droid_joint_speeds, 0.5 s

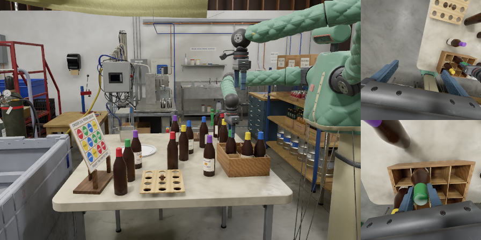R joints 87 25 -99 108 -96 81 -109, 675 47 219, -2 0 -100, 21 -98 -1, 33. L joints -29 130 30 105 122 -77 32, 726 419 545, 0 0 -100, 0 -100 0, 110. Torso joints 921. Base. Camera 1053 1752 667, -4 -98 -20, -100 4 -1

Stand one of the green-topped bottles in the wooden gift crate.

[0.00, 0.00, 0.00, 0.00, 0.00, 0.00, 0.00, 0.57, 0.00, 0.00, 0.00, 0.00, 0.00, 0.00, 0.00, 0.00, 0.000, 0.000, 0.000, 0.000]
